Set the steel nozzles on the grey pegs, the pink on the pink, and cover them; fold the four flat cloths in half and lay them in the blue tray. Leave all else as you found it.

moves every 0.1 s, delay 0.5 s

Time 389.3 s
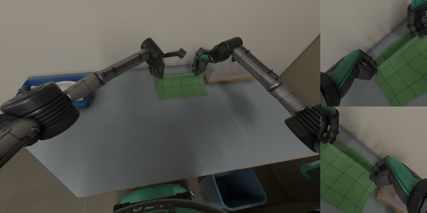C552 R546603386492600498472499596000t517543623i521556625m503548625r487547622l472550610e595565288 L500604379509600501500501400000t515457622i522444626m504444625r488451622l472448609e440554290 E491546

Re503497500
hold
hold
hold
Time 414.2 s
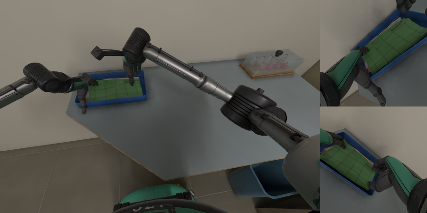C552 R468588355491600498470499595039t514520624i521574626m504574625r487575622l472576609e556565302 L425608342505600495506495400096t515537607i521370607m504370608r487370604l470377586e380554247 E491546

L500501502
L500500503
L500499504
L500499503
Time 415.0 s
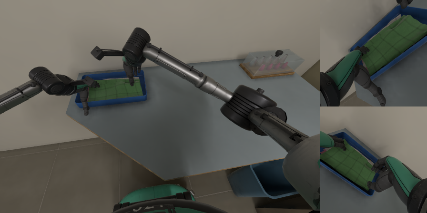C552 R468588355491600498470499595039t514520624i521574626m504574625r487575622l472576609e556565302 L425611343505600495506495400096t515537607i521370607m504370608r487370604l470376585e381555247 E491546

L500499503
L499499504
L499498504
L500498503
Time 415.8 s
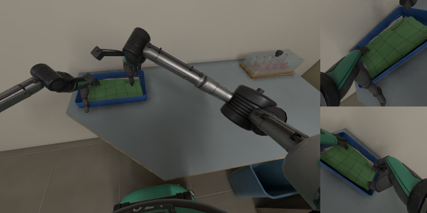C552 R468588355491600498470499595039t514520624i521574626m504574625r487575622l472576609e556565302 L425610346505600495506495400096t515537607i521370607m504370608r487370604l470376585e382556249 E491546

L500499501
hold
hold
hold
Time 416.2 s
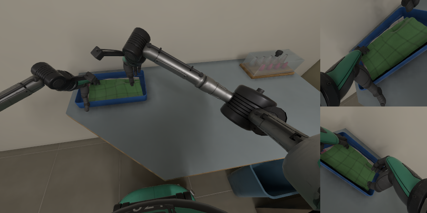C552 R468588355491600498470499595039t514520624i521574626m504574625r487575622l472576609e556565302 L425610347505600495506495400096t515537607i521370607m504370608r487370604l470376585e383556250 E491546

L500499498
L501498496
L501497495
L501497494
L501499491
L501501489
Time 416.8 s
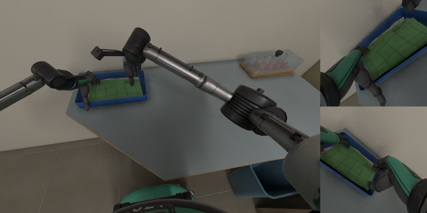C552 R468588355491600498470499595039t514520624i521574626m504574625r487575622l472576609e556565302 L425609348505600495506495400096t515537607i521370607m504370608r487370604l470376584e383556251 E491546

L500503489
L501503490
L501504492
L501504495
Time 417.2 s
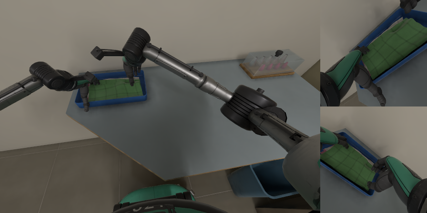C552 R468588355491600498470499595039t514520624i521574626m504574625r487575622l472576609e556565302 L425609346505600495506495400096t515537607i521370607m504370608r487370604l470376584e382555249 E491546

L500505498
L500505499
L500505500
L500504500
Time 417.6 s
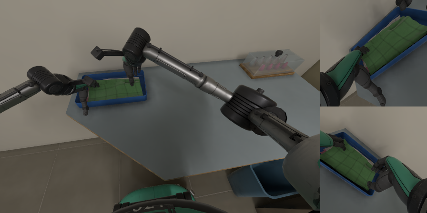C552 R468588355491600498470499595039t514520624i521574626m504574625r487575622l472576609e556565302 L425610342505600495506495400096t515537607i521370607m504370608r487370604l470376584e381555246 E491546

L500503501
L500502502
L500500503
L500499504
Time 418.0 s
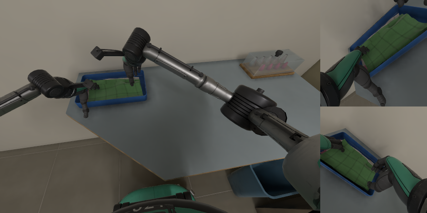C552 R468588355491600498470499595039t514520624i521574626m504574625r487575622l472576609e556565302 L426612340505600495506495400096t515537607i521370607m504370608r487370604l470376584e380555246 E491546

L500499504
L500500504
L500500503
L500499503
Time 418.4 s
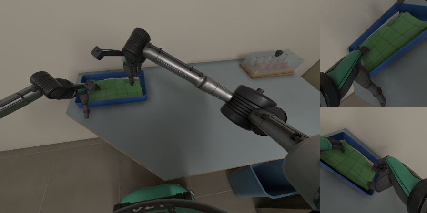C552 R468588355491600498470499595039t514520624i521574626m504574625r487575622l472576609e556565302 L425613341505600495506495400096t515537607i521370607m504370608r487369604l470376584e381556246 E491546

L500499502
hold
L500500501
hold
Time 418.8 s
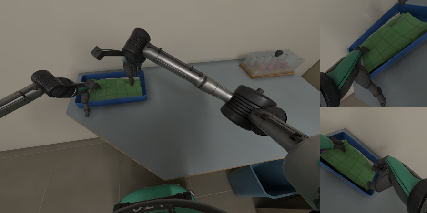C552 R468588355491600498470499595039t514520624i521574626m504574625r487575622l472576609e556565302 L425613343505600495506495400096t515537607i521370607m504370608r487369604l470376584e381556247 E491546

hold
hold
L500499499
L500498499
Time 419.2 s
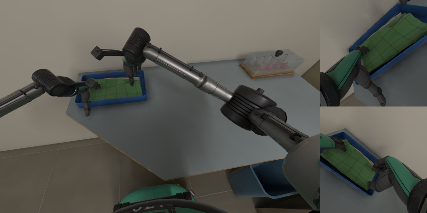C552 R468588355491600498470499595039t514520624i521574626m504574625r487575622l472576609e556565302 L425613343505600495506495400096t515537607i521370607m504370608r487369604l470376584e382556248 E491546

L500497500
hold
L500498501
L500499502
L500499502
L500499502
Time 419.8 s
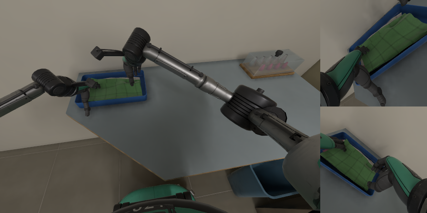C552 R468588355491600498470499595039t514520624i521574626m504574625r487575622l472576609e556565302 L425612343505600495506495400096t515537607i521370607m504370608r487369604l470376584e382556248 E491546

L499499502
L499499503
hold
L500499502
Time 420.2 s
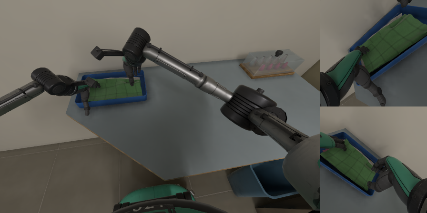C552 R468588355491600498470499595039t514520624i521574626m504574625r487575622l472576609e556565302 L425612344505600495506495400096t515537607i521370607m504370608r487369604l470376584e382556248 E491546

L500499502
L500499503
hold
L500500502
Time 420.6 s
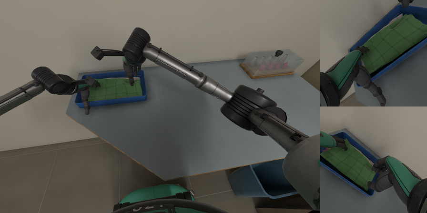C552 R468588355491600498470499595039t514520624i521574626m504574625r487575622l472576609e556565302 L425612345505600495506495400096t515537607i521370607m504370608r487369604l470376584e382556249 E491546

hold
hold
L500499500
hold
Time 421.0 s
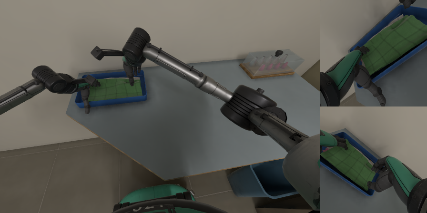C552 R468588355491600498470499595039t514520624i521574626m504574625r487575622l472576609e556565302 L425611346505600495506495400096t515537607i521370607m504370608r487369604l470376584e383557249 E491546

hold
R501498500t501495500i500505500m500505500r500505500l500505500 L500497500
R503497500t501489500i500510500m500510500r500510500l500509500 L499494500
R505496501t500485500i500515500m500515500r500515500l501512500 L499491499
R506495501t500483500i500517500m500516500r500517500l501513498 L499489499
R507494500t500482500i500517500m500517500r500517500l500512496 L499486499
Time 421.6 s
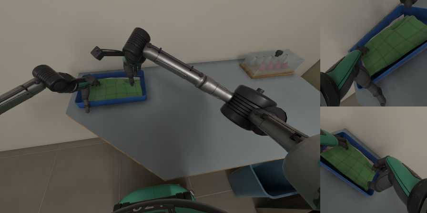C552 R468588355491600498470499595039t514520624i521574626m504574625r487575622l472576609e556565302 L425611346505600495506495400096t515537607i521370607m504370608r487369604l470376584e383557250 E491546

R509494499t500483498i500513499m500516500r500516500l500511495 L499485499e497491500
R512494498i500509498m500511500 L498484497
R514492497l499507496 L497482496501501499500
R519491496l499505497 L496478494502501499500
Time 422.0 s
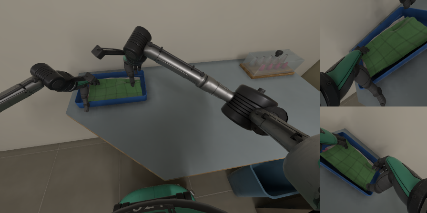C552 R469588356491600498470499595059t515510625i521584626m504584625r487585622l472586609e557565302 L425609346506600495506495400096t515537607i521370607m504370608r487369604l470376584e382556250 E491546

R523489494 L495474492503502499500
R527489492l499504498 L494472491503501498500
R528488492 L493472490503501498500
R529489491 L492474487502501498500
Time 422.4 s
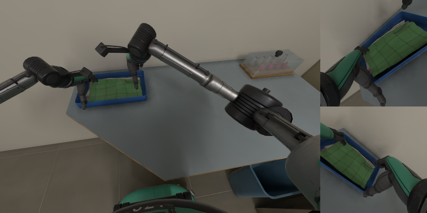C552 R473585355491600498470499595096t515489623i521602625m504606625r487606622l473600605e561565302 L424603346505600495506495400096t515537607i521370607m504370608r487369604l470376584e381553249 E491546

R530490491 L489476485501502499500
R531491490 L486479482
R533491490 L484481480
R534491490 L483482479500500500500
